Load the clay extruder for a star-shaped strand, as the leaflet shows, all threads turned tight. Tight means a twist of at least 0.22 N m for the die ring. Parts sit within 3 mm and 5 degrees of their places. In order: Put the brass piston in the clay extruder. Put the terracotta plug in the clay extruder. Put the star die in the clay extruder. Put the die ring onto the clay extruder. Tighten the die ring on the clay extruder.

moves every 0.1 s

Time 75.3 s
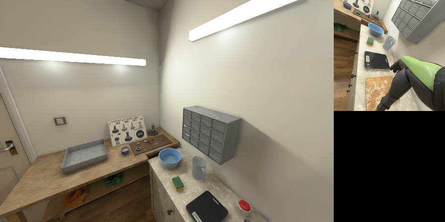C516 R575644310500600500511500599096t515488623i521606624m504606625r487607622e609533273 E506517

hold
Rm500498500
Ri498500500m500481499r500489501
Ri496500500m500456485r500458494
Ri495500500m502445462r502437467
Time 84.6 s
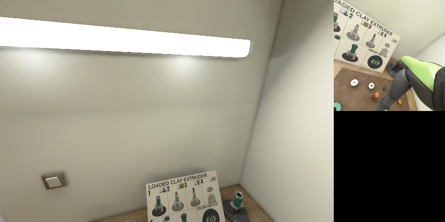C516 R575644310500600500511500599072t515488623i516605624m506544574r490540566e609533273 E506517

E459533
E424560
E395584
E378597
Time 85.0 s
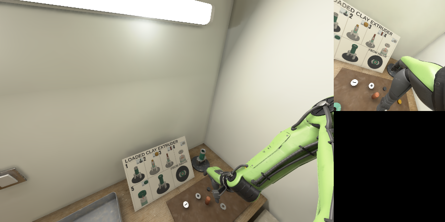C531 R546639331500600500479500598072t515488623i516605624m506544574r490540566e590528306 E488531

E379596
E397582
E430555
hold
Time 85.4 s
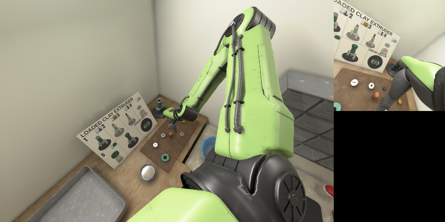C550 R501633344500600500441500581072t515488623i516605624m506544574r490540566e551522340 E464550

hold
hold
hold
hold
hold
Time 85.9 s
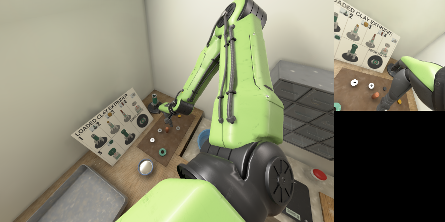C551 R498632345500600500439500579072t515488623i516605624m506544574r490540566e548521342 E462552

R505497509502502502500t500502500i500499500
R508493519505504504500t500510501i500491501
R506483527508505507500t500513501i500488501
R500472530511504508500t500513499i499484496
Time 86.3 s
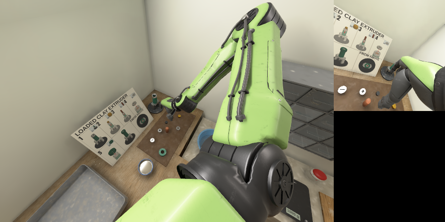C551 R500627354493599509444489582056t515499624i516595625m506544574r490540566e560524339 E462552

R494464531512503509500t500512493i500486489
R492461531512503510500t500513485i500486483
R496462532512504511500t500511485i501490487
R503466533512505511500t501511489i501490493
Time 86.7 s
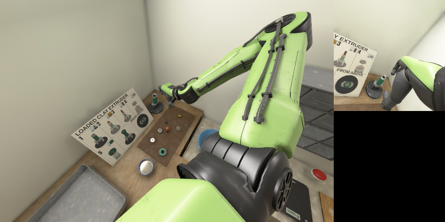C551 R498611368480594527451467581031t516515610i516577608m506544574r490540566e576527332 E462552

R515482533509509510500t500503497i500500501
R525501532505512510500t501510497i501493498m500500498r500500498
R530520526501513508500t500504499i500498499m500499500r500500499
R531532519499514507500t501510497i502489496m500500498r500500498
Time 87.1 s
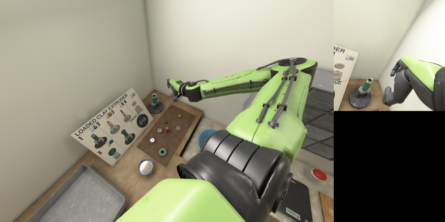C551 R507614381474590536470457585019t516523606i517571607m506543574r490540565e591548323 E462552

R529537512497515506500t500499500i500500501m500500501r500500501
R525538507496515506500t500501499i500496499m501500500r501500500
R520537504496516505500t500497501i499504502m500500501r500500501
R516535502495517504500m500500501
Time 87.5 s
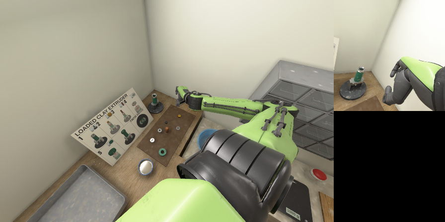C551 R518630384474589537494461592018t516524606i517569607m506543574r490540566e596578310 E462552

R513534500494516503500
R511533500493516501500i500501500
R508533500492516499500
R506533500491515498500
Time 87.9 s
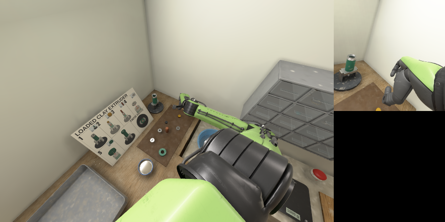C551 R522644383481593532517471594020t516523606i517571608m506543574r490540566e588601300 E462552

R505532500490514497500
R504531500489512496500
R503526500488511494500
R502520501488510493500
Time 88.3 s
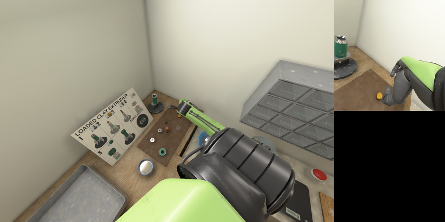C551 R525657383492598518532485594020t516523606i517571608m506543574r490540566e575615297 E462552

R501514502488510494500
R502511502488510495500
R504517502490508496500
R505525502492503498500
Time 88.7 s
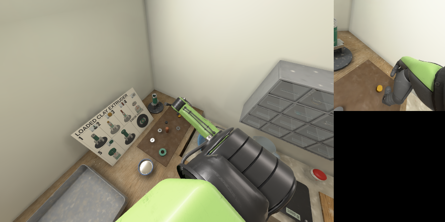C551 R526665383500600502543498590020t516523606i517571608m506543574r490540566e563620301 E462552

R504529501496498499500
R502526500499494500500
R501515499
hold
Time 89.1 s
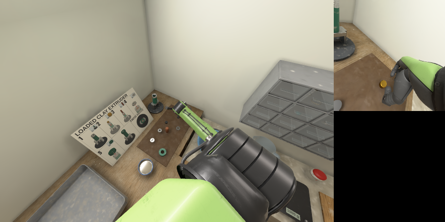C551 R526673383500600500538500593020t516523606i517571608m506543574r490540566e561621299 E462552

R500500500
hold
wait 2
R500506502500498500500
R501512504500497500500
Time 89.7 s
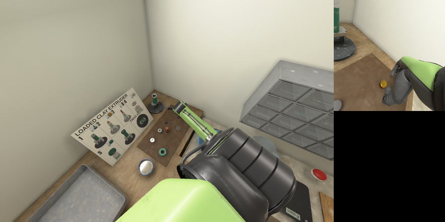C551 R527674383500600500537500593020t516523606i517571608m506543574r490540566e561622299 E462552

R501514505500496500500
R501514504500496500500
R500512502500496500500
R500509500500497500500t500501500
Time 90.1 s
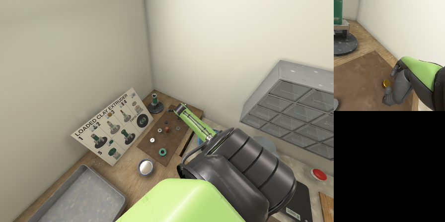C551 R527680385500600500532500595020t516523606i517571608m506543574r490540566e559622299 E462552

R500507500500498500500t500503499i500497499m500500499
R501507500500498500500t500502500i500498500m500500499
Rt500502499i500497499
R500501500t501501500i500499500m500500501
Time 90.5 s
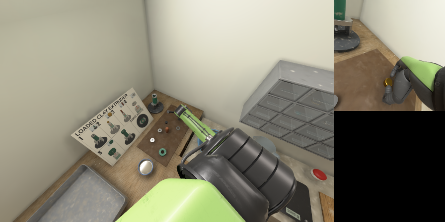C551 R527683385500600500529500596016t517525606i517569607m506543574r490540566e559623299 E462552

Rt500502499i500498499m500500499
Rt500501501i500497501m500500501
R500500500t500504501i500496501
Ri501496501m500500501
Rt501504500i501495500
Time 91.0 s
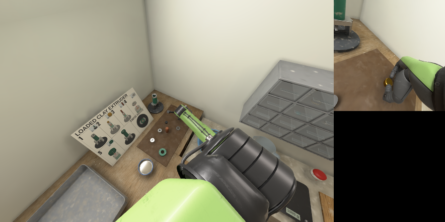C551 R527683385500600500529500596011t517528607i517565608m506543574r490540566e559623299 E462552

Ri501495500
Rt500498499i500499499
Rt500502498i500496498m500500499r500500499
Rt500505497i501494496m500500497r500500497
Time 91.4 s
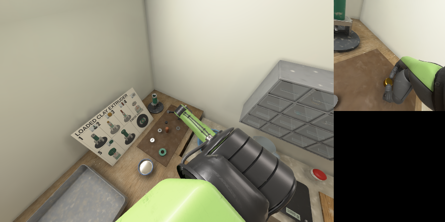C551 R527683385500600500529500596010t517528606i518562608m506543574r490540566e559623299 E462552

Rt501508497i501493497
Ri501493496m500500497r500500497
Rt500508497i501491496m500500497r500500497
Ri502491496m500500497
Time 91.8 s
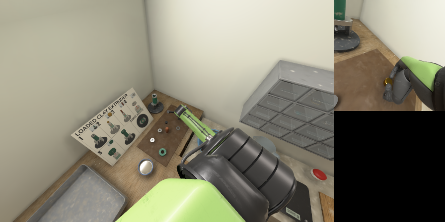C551 R527683385500600500529500596009t518529607i518563608m506543570r490540562e559623299 E462552

Rm500500497r500500497
hold
Rm500500497r500501497
R500496500500501500500
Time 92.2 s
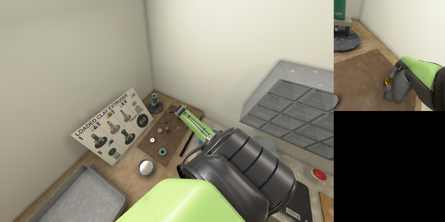C551 R527683385500600500529500596009t518529607i518563608m506543567r490540559e559623299 E462552

R500489500500503500500m500500497r500501498
R500481501500504499500
R499474501500506499500
R497470501501503498500m500501498r500501499
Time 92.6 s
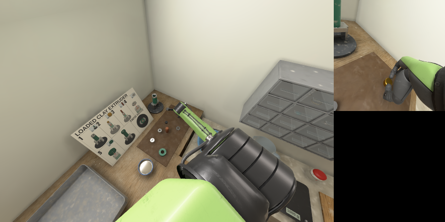C551 R527676385501600500535500594009t517529607i518563608m506543564r490541557e560622300 E462552

R494472502501496496500
R491474504500491494500
R489475506499489493500
R483472508499490494500
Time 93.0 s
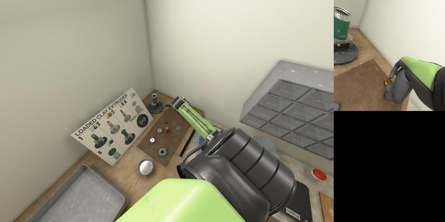C551 R524664387509600501525497597009t517529607i518563608m506544563r490542556e559620303 E462552

R475468512499492497500
R469468516499494500500
R465470518498495502500
R463474519498494503500
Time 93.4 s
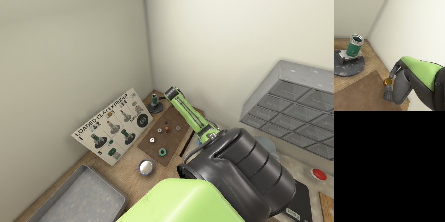C551 R512651393510599500516499599009t517529607i518563608m506544563r490542556e548619311 E462552

R462476521499493503500
R461480521499493504500
R459484522500493505500
R459489521500493505500
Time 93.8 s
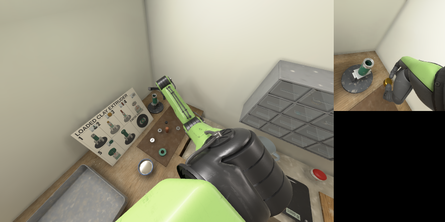C551 R495642403505600499505501600009t517529607i518563608m506544563r490542556e532615319 E462552

R460493520501492504500
R465497518501491503500
R473500514501492501500
R482501509501494501500
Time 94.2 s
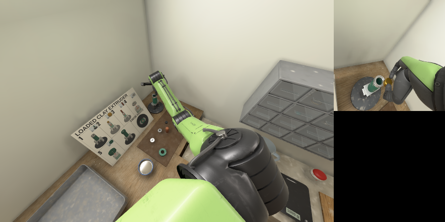C551 R481641410501600499493501600009t517529607i518563608m506544563r490542556e520609324 E462552

hold
hold
hold
R498505502499501501500
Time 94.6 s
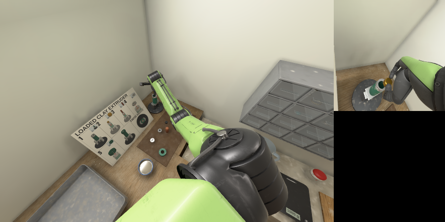C551 R479641411500600500491500600009t517529607i518563608m506544563r490542556e518608325 E462552

R495511504498502502500
R495512503
R498510501
R500507500
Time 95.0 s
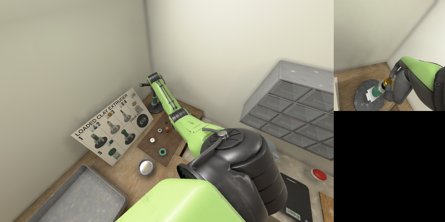C551 R477645412499600498492502600009t517529607i518563608m506544563r490542556e517607325 E462552

R501506499
R500505499
R499505500
R499504500500500500500
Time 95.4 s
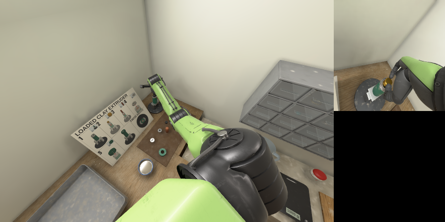C551 R477648413498600498492502600009t517529607i518563608m506544563r490542556e517608325 E462552

R500504500
hold
R499503500
hold
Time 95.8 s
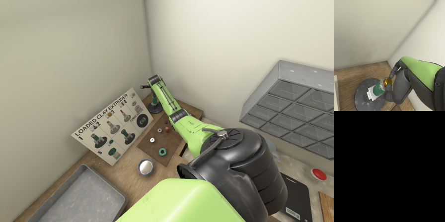C551 R477649413498600498492502600009t517529607i518563608m506544563r490542556e516608325 E462552

hold
R499494500
R500487500500501500500
R502481500
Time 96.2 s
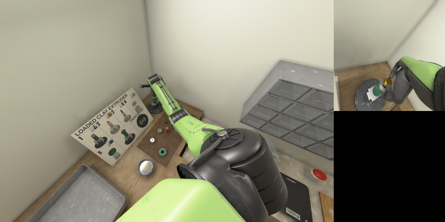C551 R477646412498600498493502600009t517529607i518563608m506544563r490542556e517608325 E462552

R503480499500502500500
R503487499
R502495500
hold
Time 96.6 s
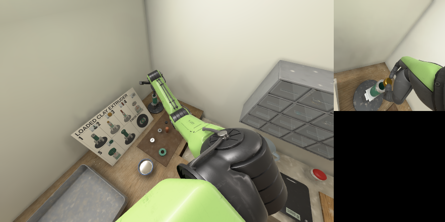C551 R478641412498600498495502600009t517529607i518563608m506544563r490542556e517607326 E462552

hold
R499503500500497499500
R499505500500495497500
R499506500501494497500
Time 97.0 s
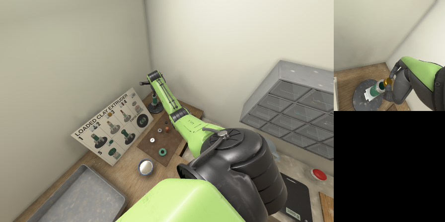C551 R478642412500600498492502600009t517529607i518563608m506544563r490542556e517607326 E462552

R499505501501495497500
R499506500500495497500
R499506500500496498500
R499507500
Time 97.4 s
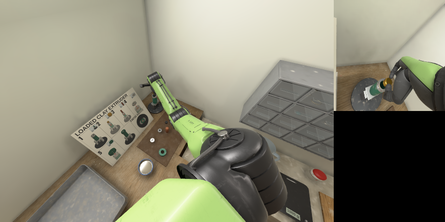C551 R478645413505600499484502599009t517529607i518563608m506544563r490542556e516607326 E462552

R500507500500499500500
R500506499
R499505499500499500500
R499505500
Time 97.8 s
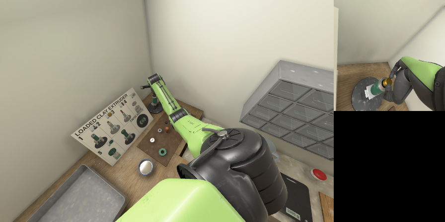C551 R478648413505600499483502599009t517529607i518563608m506544563r490542556e516608325 E462552

R500505500
hold
R501502500
R501502500500500500500
